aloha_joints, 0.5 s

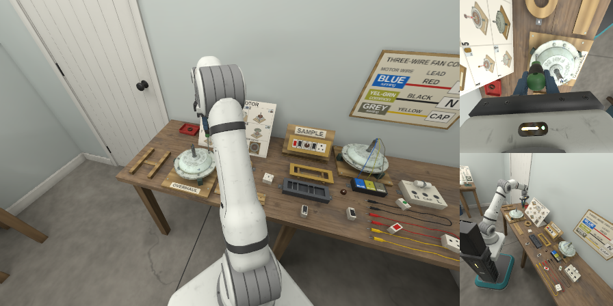R joints 20 35 75 0 69 109, 644 -215 227, 1 0 -100, -78 63 -1, 31. Torso joints 466. Base. Head -35 43. Camera -8 103 706, 60 -42 -68, -57 -82 0
[0.353, 0.611, 1.317, -0.002, 1.207, 1.899, 0.28, 0.466, 0.000, 0.000, 0.000, -0.607, 0.744]

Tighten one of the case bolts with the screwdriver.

[0.352, 0.618, 1.304, 0.006, 1.215, 0.693, 0.20, 0.466, 0.000, 0.000, 0.000, -0.607, 0.744]
